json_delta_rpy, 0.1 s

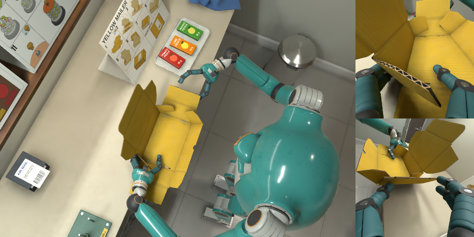R 443 -217 933, 47 83 -29, 84 -31 45, 89, tips 0 -54 146, 12 53 146, -12 53 147. L 499 96 840, 17 -92 -36, -98 -13 -13, 73, tips 0 48 145, 12 -43 146, -12 -42 146. Base. Camera 362 452 2390, 5 -34 -94, -92 -37 9

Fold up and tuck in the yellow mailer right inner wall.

{"right": {"position": {"x": 0.6, "y": 13.8, "z": 4.7}, "rotation": {"roll": 1.0, "pitch": 1.9, "yaw": 0.5}, "grip": 0.70}, "left": {"grip": 0.56}}
